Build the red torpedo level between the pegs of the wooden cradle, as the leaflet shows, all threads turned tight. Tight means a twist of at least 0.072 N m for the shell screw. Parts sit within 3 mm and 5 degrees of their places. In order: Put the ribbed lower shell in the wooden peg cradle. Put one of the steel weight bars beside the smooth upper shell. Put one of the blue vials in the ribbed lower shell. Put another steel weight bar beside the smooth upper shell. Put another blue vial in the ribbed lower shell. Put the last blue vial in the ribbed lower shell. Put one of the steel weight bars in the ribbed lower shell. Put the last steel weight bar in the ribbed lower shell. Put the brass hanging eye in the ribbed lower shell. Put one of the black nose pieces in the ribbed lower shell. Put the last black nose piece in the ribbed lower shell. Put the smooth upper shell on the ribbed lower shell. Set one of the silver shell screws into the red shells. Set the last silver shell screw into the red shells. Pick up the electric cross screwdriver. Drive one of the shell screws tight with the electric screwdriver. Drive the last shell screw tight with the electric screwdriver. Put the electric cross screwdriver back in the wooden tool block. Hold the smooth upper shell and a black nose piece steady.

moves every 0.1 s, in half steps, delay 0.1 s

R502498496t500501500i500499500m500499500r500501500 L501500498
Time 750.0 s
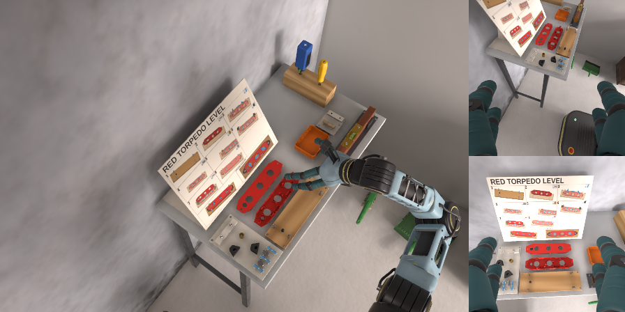C561 R545754380443565549564498577112t519434631i519566631m481566631r481434631e629773349 L471774281530563571594492468112t519566631i519434631m481434631r481566631e467794189

R502496496t500512500i500488500m500488500r500512500
R501494498
R501494498t500511500i500489500m500489500r500511500 L502498496
Rt500510499i500490499m500490499r500510499
Rt500511500i500490500m500490500r500510500
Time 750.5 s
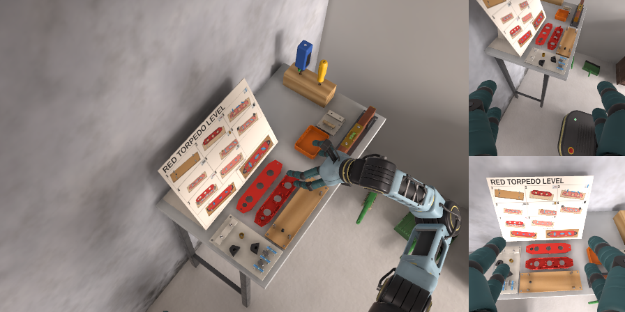C561 R545753380443565549564498577092t519446631i519555632m481555632r481445632e629773349 L471774281530563571594491468112t519566631i519434631m481434631r481566631e467794189

Rt500511500i500489500m500489500r500511500
Rt500512500i500489500m500489500r500511500
Rt500511500i500489500m500489500r500511500
Rt500505500i500490500m500490500r500510500
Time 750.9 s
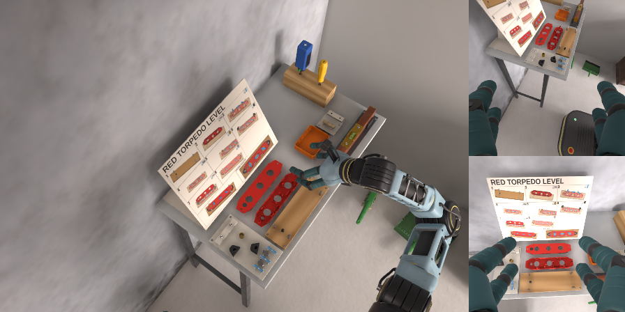C561 R545753380443565549564498577068t519459631i519543631m481543631r481457631e629773349 L471774281530563571594491468112t519566631i519434631m481434631r481566631e467793189

Rt500504500i500496500m500496500r500504500
R502496494
Rt500511498i500487498m500487498r500513498
Rt500502499i500497499m500497499r500503499
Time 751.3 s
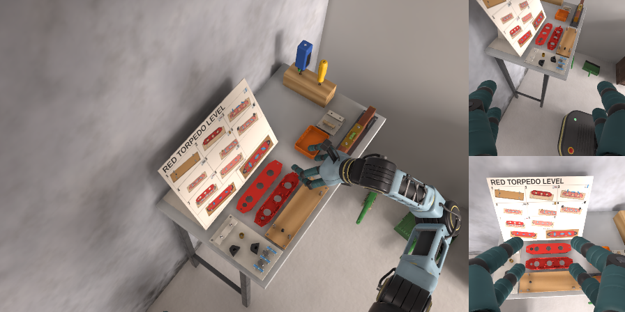C561 R545753380443565549564498577054t519466631i519536631m481536631r481464631e629773349 L471774281530563571594491468112t519566631i519434631m481434631r481566631e467793189

Rt500498500i500499500m500499500r500501500
Rt500495501
hold
Ri500502500m500502500r500498500
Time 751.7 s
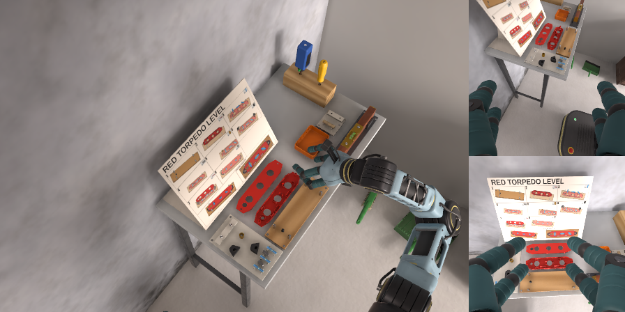C561 R545753380443565549564498577048t519467631i519532631m481532631r481468631e629773349 L471774281530563571594491468112t519566631i519434631m481434631r481566631e467793189

L501498498
R502488496e500488500 L501488498e500490500
R502472496e500472500 L501472498e500474500
R502452496e499452502 L501452498e499456502
R501436498e498438504 L502438496e496444505
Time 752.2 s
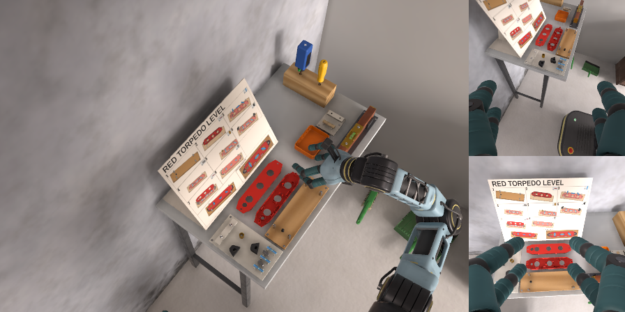C561 R545750380443566549564498577051t519467631i519534631m481534631r481466631e629771349 L471772281530563571594491468112t519566631i519434631m481434631r481566631e467792189

R501436498e498438504 L502438496e497442503
R501438498e499440502 L502440496e497444503
R502444496e500446500 L501446498e499446502
R502448496e501448498 L501448498e502448501
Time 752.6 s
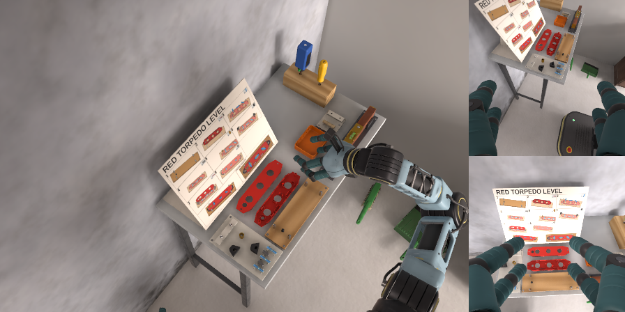C561 R545740380443566549564498577051t519467631i519534631m481534631r481466631e629761349 L471761281530563571594491468112t519566631i519434631m481434631r481566631e466783190

R502458496e502456494 L501458498e506452496
L502474496
R501488498
hold
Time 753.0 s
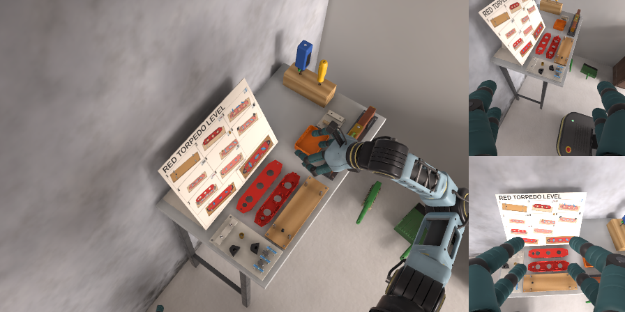C561 R545734380443565549564498577051t519467631i519534631m481534631r481466631e629754349 L471755281530563571594492468112t519566631i519434631m481434631r481566631e467775189

hold
hold
R502498496
hold
B501498500
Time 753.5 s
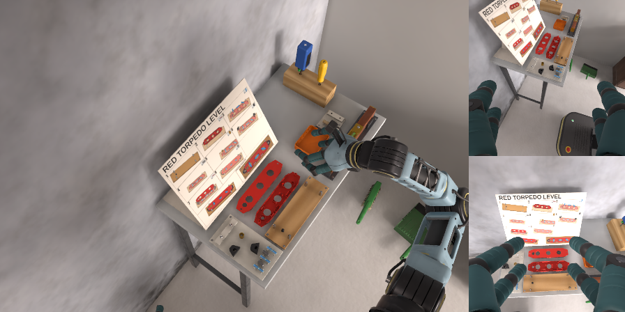C561 R545734380443565549564498577051t519467631i519534631m481534631r481466631e629753349 L471755281530563571594491468112t519566631i519434631m481434631r481566631e467774189

B504491499
B508480499
B513469498
B516459497
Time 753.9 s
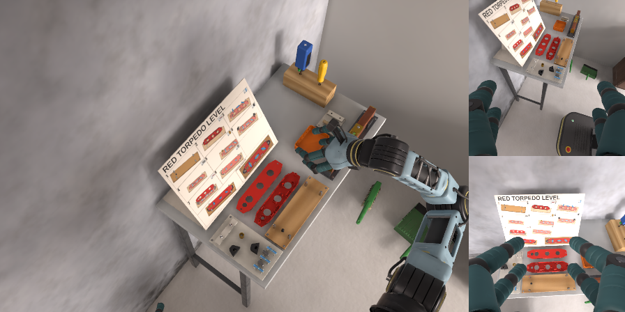C561 R546733382443565550564497577051t519467631i519534631m481534631r481466631e630753353 L472755284530563572594491468112t519566631i519434631m481434631r481566631e468774194

B520452497
B522445497
B524441496
B525439496
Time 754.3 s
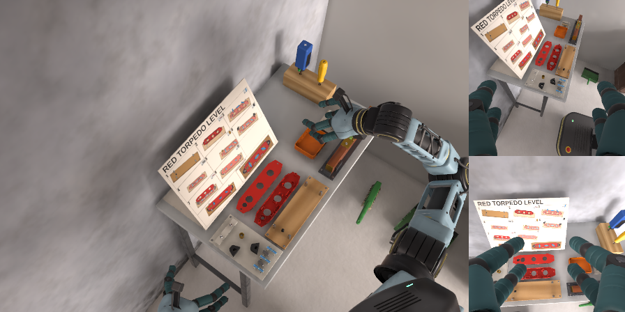C561 R552734405443565550565498576051t519467631i519534631m481534631r481466631e636753373 L477755307531563571594491467112t519566631i519434631m481434631r481566631e472774215

B525438496
B524439496
B523443496
B521448496
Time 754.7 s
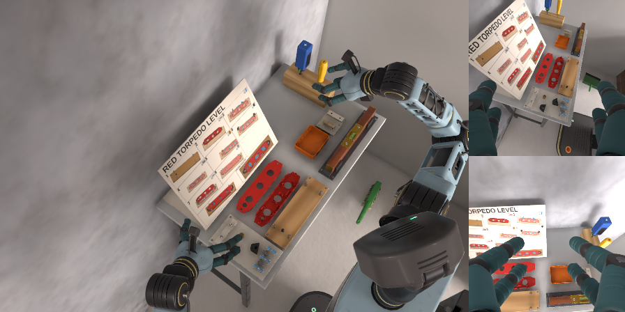C561 R561734433444566550566498575051t519467631i519534631m481534631r481466631e644753399 L485755335532563571594491466112t519566631i519434631m481434631r481566631e479774243

B519455497
B515463498
B511473499
B507483499
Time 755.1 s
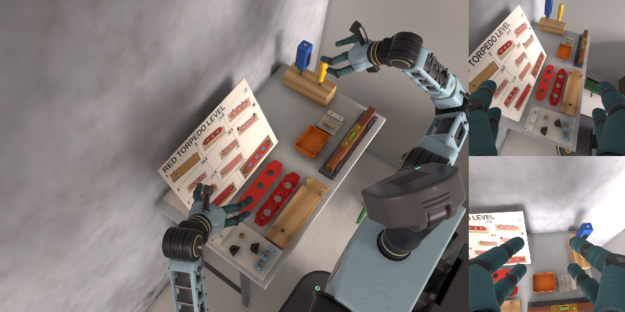C561 R568734454444566551566498575051t519467631i519534631m481534631r481466631e650753419 L491755357532563570593491465112t519566631i519434631m481434631r481566631e483774264

hold
hold
hold
hold
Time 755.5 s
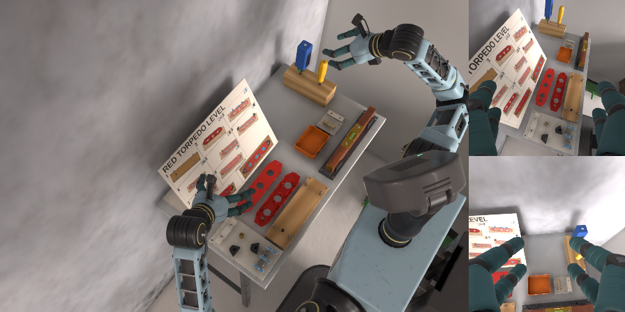C561 R569734458444565551566498575051t519467631i519534631m481534631r481466631e651753424 L492755361532563570593491465112t519566631i519434631m481434631r481566631e485774269

hold
hold
R502502501
R498512499499502497500
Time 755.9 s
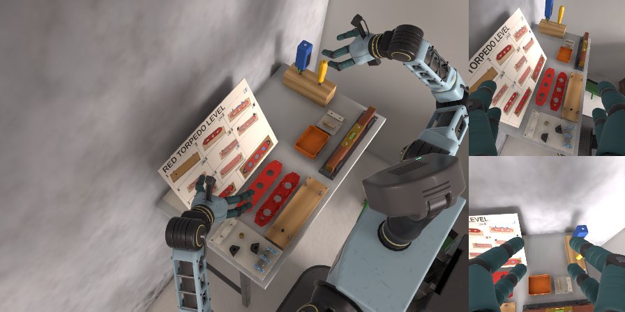C561 R569734458444565551566498575051t519467631i519534631m481534631r481466631e651753423 L492755361532563570593491465112t519566631i519434631m481434631r481566631e484774269

R493534502495506496500
R486566508490510492500e494520498
R483598511485512488500e489534496
R477628508482514485500e483544493
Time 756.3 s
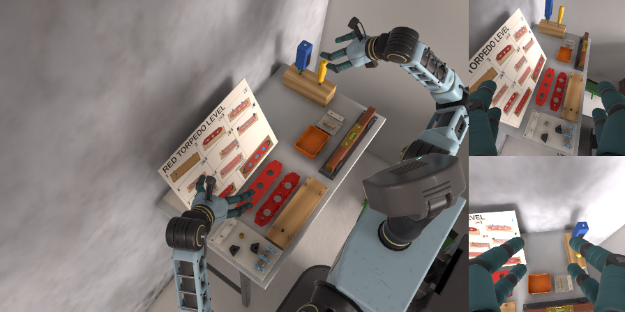C561 R568739458447568551568499573051t519467631i519534631m481534631r481466631e651755423 L492755361532563570593492465112t519566631i519434631m481434631r481566631e484774269

R473652498481516482500e483550489
R467674481481516478500e482556486
R463688458482512476500e475562482
R460694431483508476500e473568476
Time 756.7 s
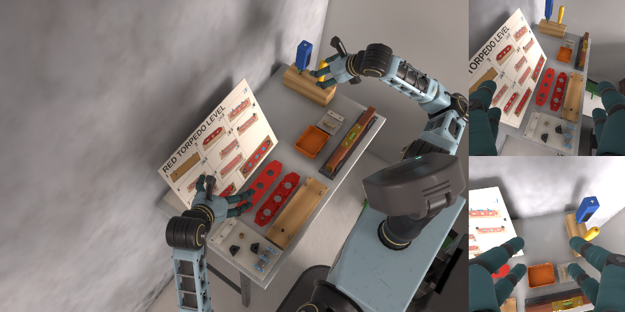C561 R564763459459578547575499567051t519467631i519534631m481534631r481466631e649763421 L492755361532563570593491465112t519566631i519434631m481434631r481566631e484774270

R458692404485504477500e470572471
R455684377486498480500e468572466
R455668356489492485500e465570463
R456648337489486489500e465566458
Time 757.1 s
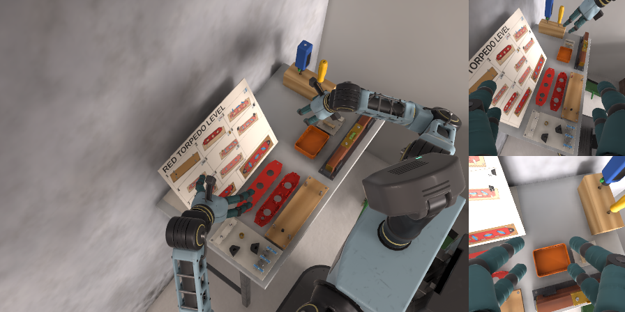C561 R557796446472586542577494564051t519467631i519534631m481534631r481466631e644774417 L492755361532563570593491465112t519566631i519434631m481434631r481566631e484774269

R459624325491484495500e465562458
R465598321492482499500e467554459
R469574325493480502500e468548460
R478554337493480506500e474540462
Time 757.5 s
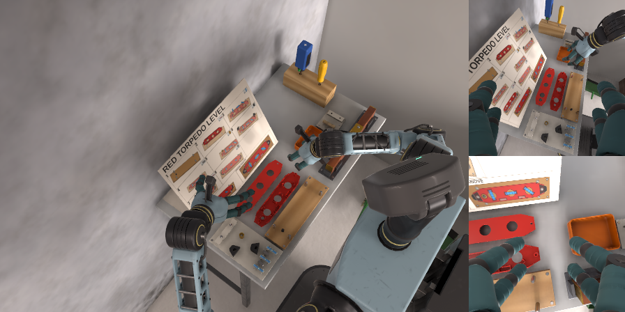C561 R550819419474589536571493570051t519467631i519534631m481534631r481466631e638785410 L492755361532563570593491465112t519566631i519434631m481434631r481566631e484774269

R483536356493482508500e476532467
R489522380495484509500e482524474
R492512409495488507500e486518480
R497506441496490505500e492510486
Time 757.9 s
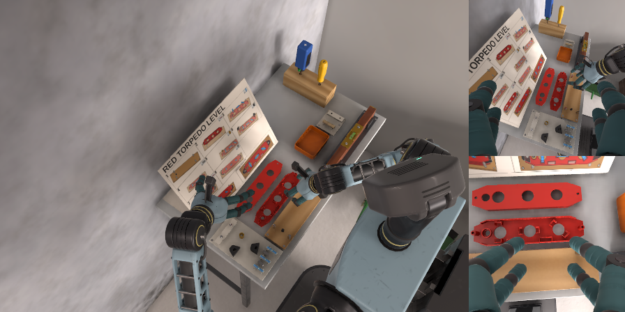C561 R546826393467589531564497577051t519467631i519534631m481534631r481466631e634791404 L491755361532563570593491465112t519566631i519434631m481434631r481566631e484774270

R500502468e496506494
Re498502499
hold
hold
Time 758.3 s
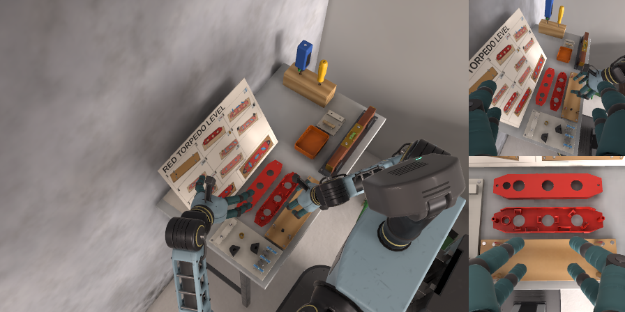C561 R545827386464589528561500580051t519467631i519534631m481534631r481466631e633793402 L491755361532563570593491465112t519566631i519434631m481434631r481566631e484774270

hold
hold
hold
R502500501
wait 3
R481510516
R458520535501500503500
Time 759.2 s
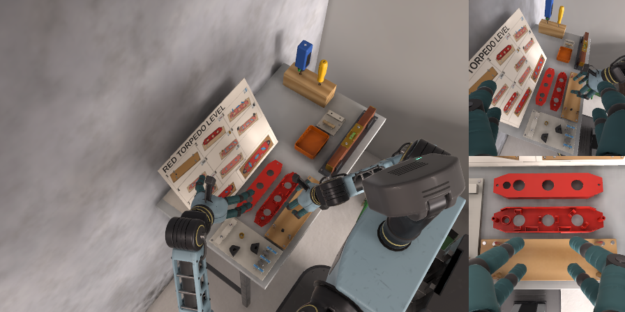C561 R545827386464589527560500580051t519467631i519534631m481534631r481466631e633793403 L491755361532563570593491465112t519566631i519434631m481434631r481566631e484774270

R433538557503500503500
R420550568502500505500e453506510
R430556559502500505500
R451552543
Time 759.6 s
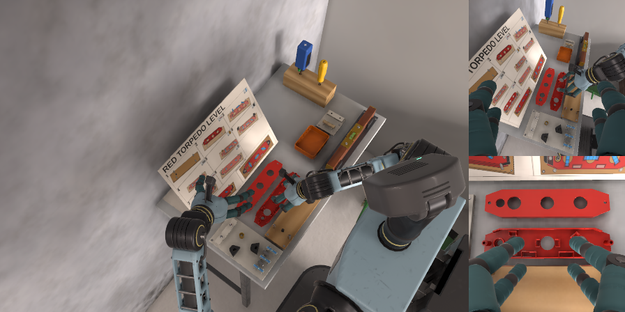C561 R534834395463588528561500580051t519467631i519534631m481534631r481466631e628794403 L491755361532563570593491465112t519566631i519434631m481434631r481566631e484774270

R476536523503500503500
R490518509
hold
hold
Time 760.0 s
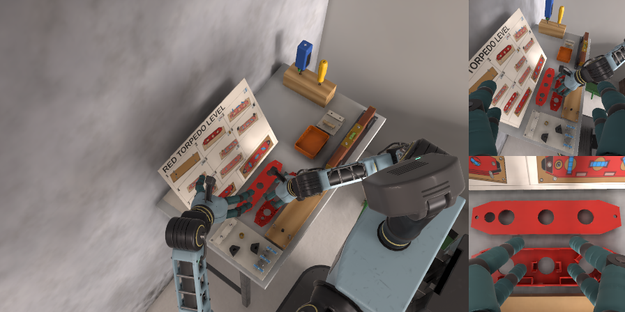C561 R529840399462588530561500580051t519467631i519534631m481534631r481466631e624795403 L492755361532563570593492465112t519566631i519434631m481434631r481566631e484774269

hold
R502500501
R502504501
R500508500
R501510498500502500500
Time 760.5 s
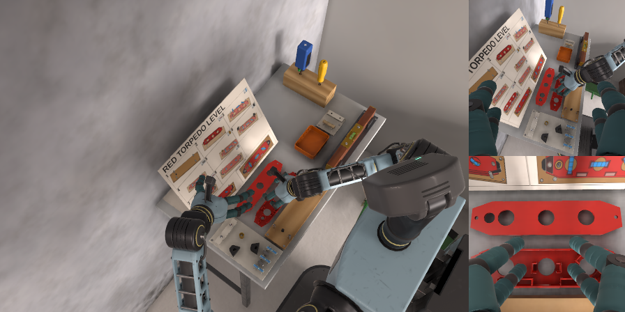C561 R529840399461587530561500580051t519467631i519534631m481534631r481466631e624795403 L491755361532563570593491465112t519566631i519434631m481434631r481566631e484774269

R501512498
R501512498
R500512500
R500512500
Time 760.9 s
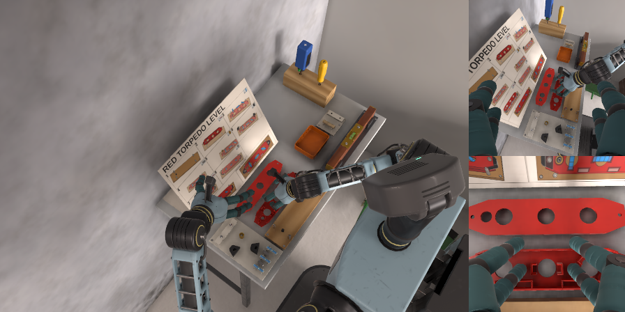C561 R529842399462587530561500579051t519467631i519534631m481534631r481466631e624795402 L491755361532563570593491465112t519566631i519434631m481434631r481566631e484774269

R503512499
R503512499
R503500499
hold
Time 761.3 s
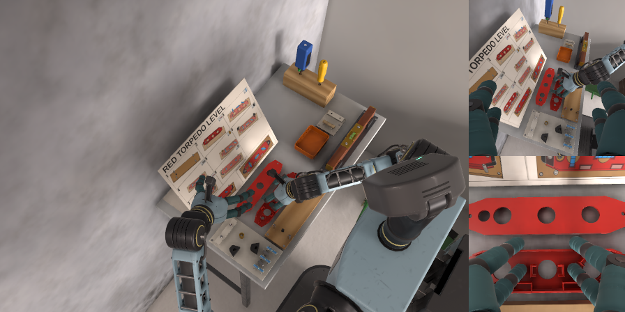C561 R529844399462587530561500579051t519467631i519534631m481534631r481466631e624795402 L492755361532563570593491465112t519566631i519434631m481434631r481566631e484774269

hold
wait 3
Rt500501500i500499500m500499500r500501500
Rt500505500i500495500m500495500r500505500
R503498499499500502500
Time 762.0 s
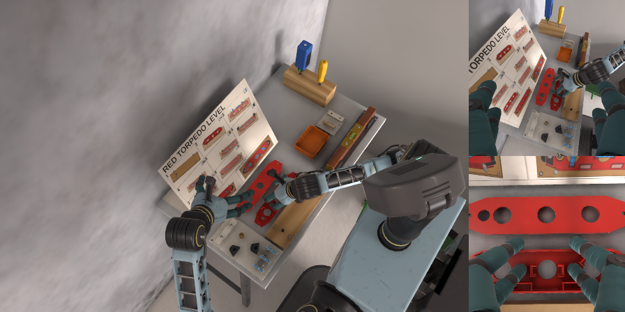C561 R529844399462587530561500579051t519467631i519534631m481534631r481466631e624795402 L491755361532563570593491465112t519566631i519434631m481434631r481566631e484774269

Rt500505500i500495500r500505500
R502498501t500504500i500495500m500495500r500505500
Rt500502500i500497500m500497500r500503500
Rt500506498i500490498m500490498r500510498
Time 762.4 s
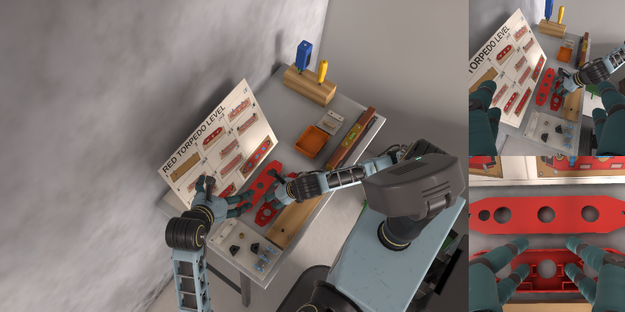C561 R529843399461587530561500579040t519472631i519529631m481530631r481471631e625795402 L491755361532563570593491465112t519566631i519434631m481434631r481566631e484774269

Rt500511497i500483495m500482495r500518495
R501498498t500514496i500479493m500477493r500523493
R501490498t500496501i500505501m500498500r500501500
R503480499
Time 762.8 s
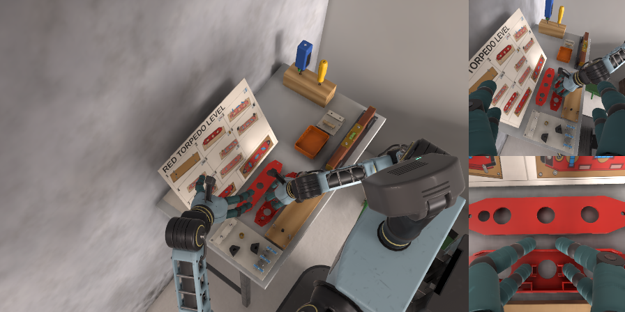C561 R529843399461587530561500579015t519483629i519514628m481527631r481473631e625795402 L491755361532563570593491465112t519566631i519434631m481434631r481566631e484774269

R506462496t500490503m500498501r500502501
R512450492498500499500m500497500r500503500
R528440479497500501500i500503501m500496500r500504500
R547440467497500503500
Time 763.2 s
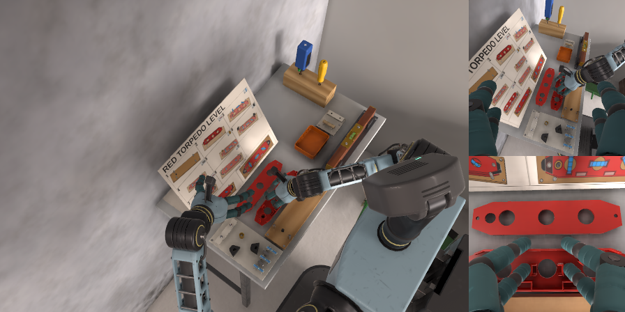C561 R530838399461587529561501579034t519474631i519525631m481528632r481472632e625795403 L491755361532563570593491465112t519566631i519434631m481434631r481566631e484774269

R565452454494500504500m500495499r500505499e549482506
R573470449
R566494453495498502500m500495499
R551512464495500502500m500494499r500506499
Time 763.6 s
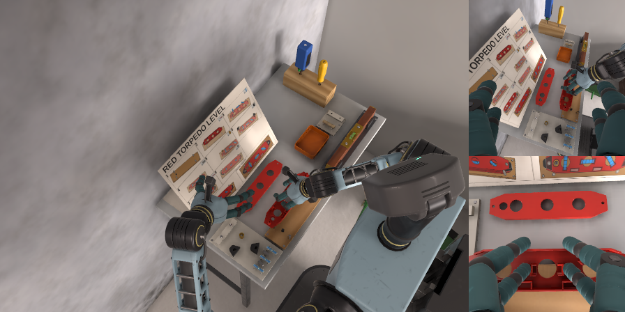C561 R538830392459587527561504579036t519474631i519526631m481528632r481472632e632793403 L491755361532563570593491465112t519566631i519434631m481434631r481566631e484774269

R530514477
R515510489497500501500
Rm500493499r500507499
Rr500507498
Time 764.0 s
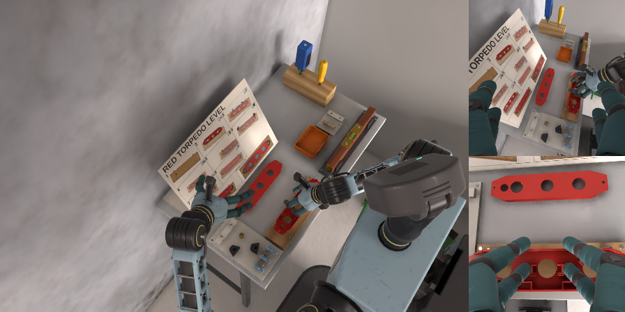C561 R545832388458587525561506579036t519474631i519526631m481528632r481472632e638790403 L492755361532563570593491465112t519566631i519434631m481434631r481566631e484774269

hold
Rm500493498r500508498
R501504498m500492498
R500514496498500499500r500508498
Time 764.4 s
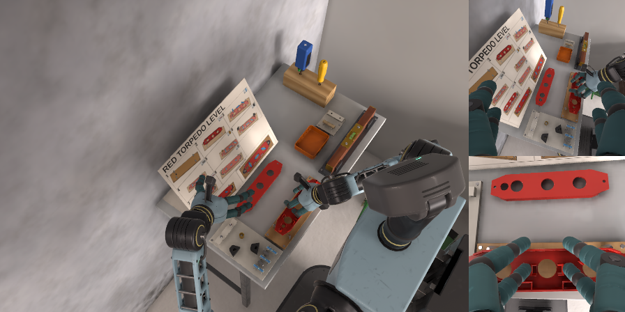C561 R545832388458587525561507579036t519474631i519526631m481528632r481472631e639790403 L491755361532563570593491465112t519566631i519434631m481434631r481566631e484774270

R500520496
R503518497499500497500m500491498r500509498
R504510500501500498500
R504506501503500497500
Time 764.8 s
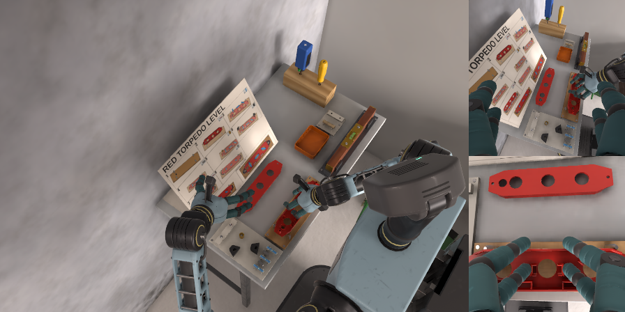C561 R545835387459588524561507579036t519474631i519526631m481528631r481472631e639791402 L491755361532563570593491465112t519566631i519434631m481434631r481566631e484774269

Rm500490498
R502504501503500497500r500510498
R501504498503500497500
R501506498505500498500
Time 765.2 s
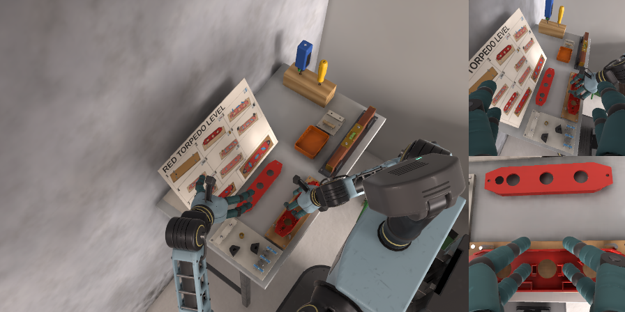C561 R545836388460588525561505579036t519474631i519526631m481527631r481472631e638791402 L491755361532563570593491465112t519566631i519434631m481434631r481566631e484774269

R501506498505500498500r500511498
R500510496m500489497
R499512497r500511497
R501516498501500498500r500512497
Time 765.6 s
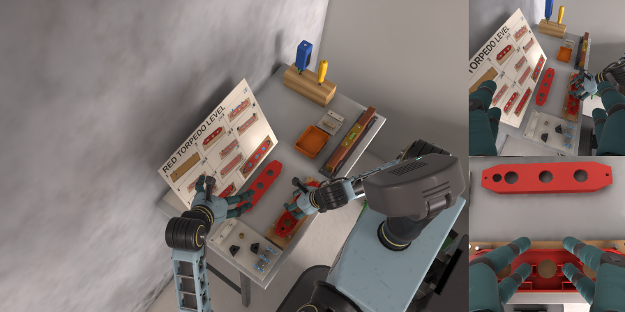C561 R545837387462588528561502579036t519474631i519526631m481527631r481472631e637792401 L491755361532563570593491465112t519566631i519434631m481434631r481566631e484774269

R501516498
R503518499m500489497
R503516499e499498504
Rm500488497r500513497
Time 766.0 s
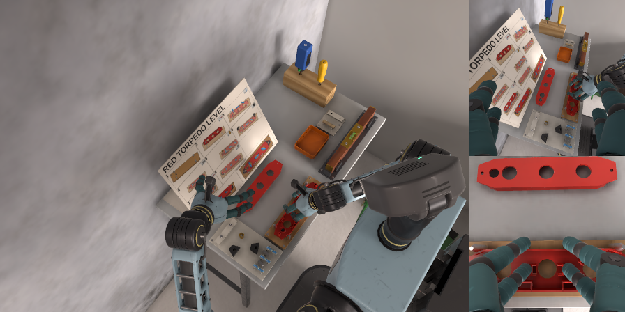C561 R545840387462588528561501579036t519474631i519526631m481527631r481473631e637793400 L491755361532563570593491465112t519566631i519434631m481434631r481566631e484774269

hold
hold
Rt500494500i500506500m500494498r500507498
Rt500492500i500509500m500498498r500503498
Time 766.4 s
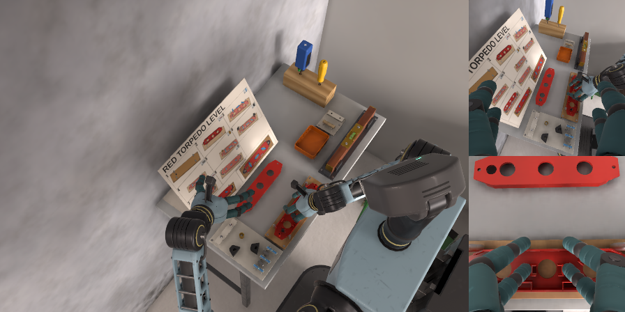C561 R545841387462588528561501579036t519474631i519526631m481527631r481473631e637792400 L491755361532563570593491465112t519566631i519434631m481434631r481566631e484774269

Ri500508500m500499498r500502498
Rm500500499r500501499
Rm500501500r500500499
Rm500501500r500499500
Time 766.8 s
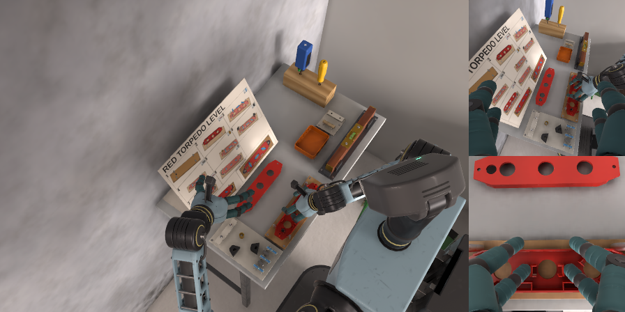C561 R545841387462588528561501579052t519466631i519534631m481529630r481472630e637792400 L491755361532563570593491465112t519566631i519434631m481434631r481566631e484774269

Rm500502500r500498500
Rm500503501r500497501
Rm500504501r500495501
Rm500504501
hold
Rr500498500
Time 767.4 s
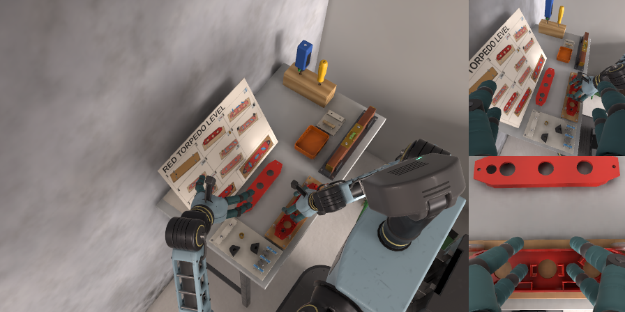C561 R545841387462588528561501579052t519466631i519534631m481533631r481467631e637792400 L491755361532563570593491465112t519566631i519434631m481434631r481566631e484774269

hold
Rm500502500
R500496500
R501490498
R501482498500496500500m500501500
R500474496502490501500m500499500
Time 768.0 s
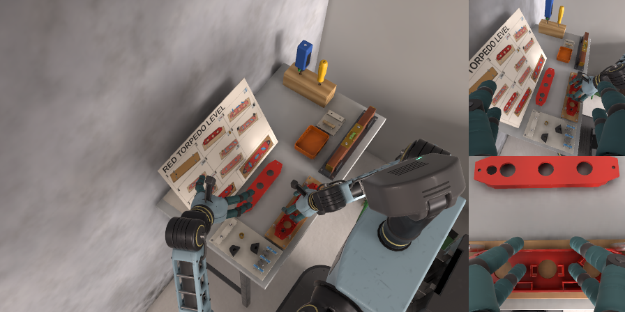C561 R545841387462588528561501579052t519466631i519534631m481535631r481466631e636792400 L491755361532563570593491465112t519566631i519434631m481434631r481566631e484774269

R495472490502482501500
R491474484501472503500
R486478475501462503500
R480482469501456503500
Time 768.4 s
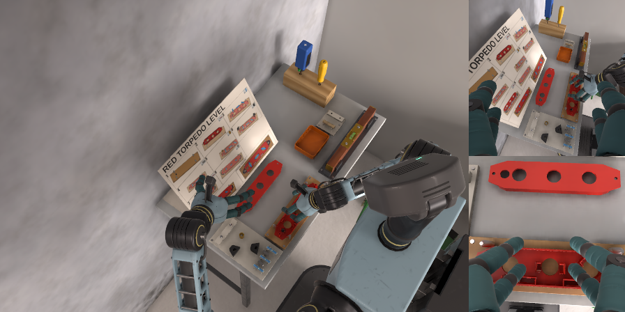C561 R544836386460588525554501584052t519466631i519534631m481535631r481466631e636792402 L491755361532563570593491465112t519566631i519434631m481434631r481566631e484774269

R475484460501454503500
R471486454502454501500e471500519
R466486448499454502500
R463488445499454502500
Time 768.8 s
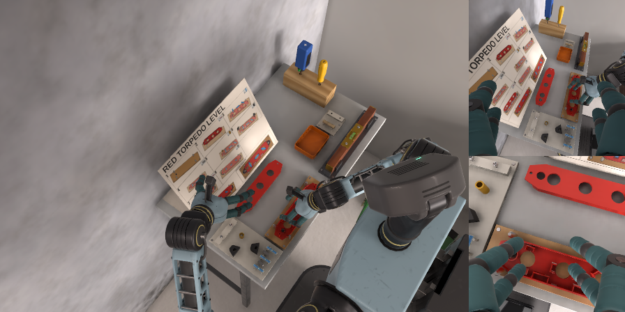C561 R540834380454587515531500595052t519466631i519534631m481534631r481466631e634791405 L492755361532563570593491465112t519566631i519434631m481434631r481566631e484774269

R460488442499454502500
R459490439499454502500
R459492435499454502500
R459494435499454502500
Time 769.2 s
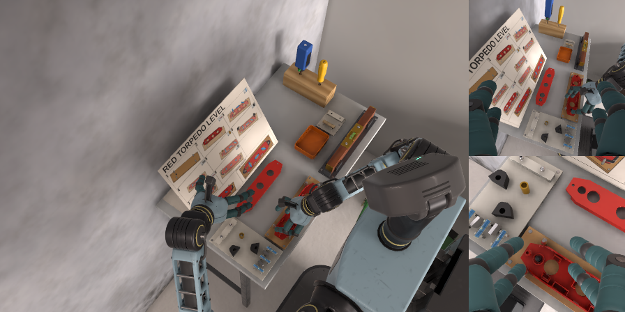C561 R533832370451587502504500600052t519466631i519534631m481534631r481466631e626793406 L491755361532563570593491465112t519566631i519434631m481434631r481566631e484774269

R459496435499454502500
R459498435499454504500e438508499
R461498435499452504500
R462500438499452504500
